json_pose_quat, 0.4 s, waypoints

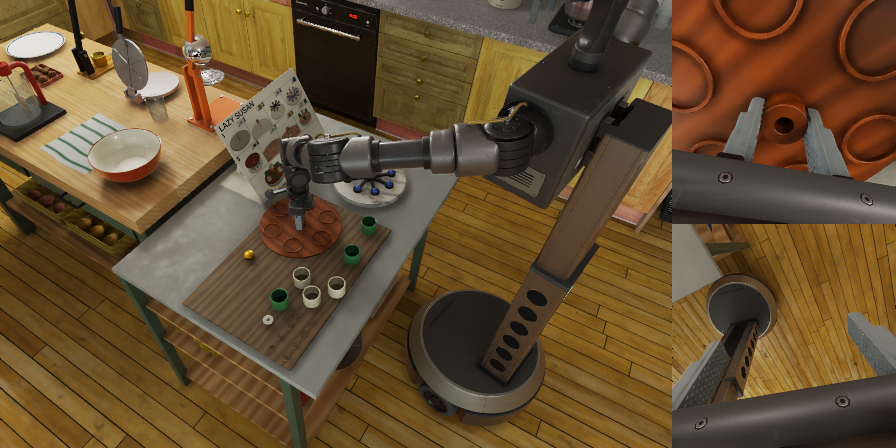R 323 -417 500, 0 0 -100, 0 -100 0, 110. L 565 418 33, 0 0 -100, 62 -79 0, 36. Base. Camera -201 1068 1138, 46 -49 -75, -73 -68 0
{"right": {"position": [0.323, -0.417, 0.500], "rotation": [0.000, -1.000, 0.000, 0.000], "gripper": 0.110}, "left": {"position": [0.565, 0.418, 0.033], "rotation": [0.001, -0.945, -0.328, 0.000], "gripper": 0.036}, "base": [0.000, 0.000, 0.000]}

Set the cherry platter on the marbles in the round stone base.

{"right": {"position": [0.324, -0.417, 0.500]}, "left": {"position": [0.565, 0.409, 0.092], "rotation": [0.001, -0.945, -0.328, 0.002], "gripper": 0.027}}
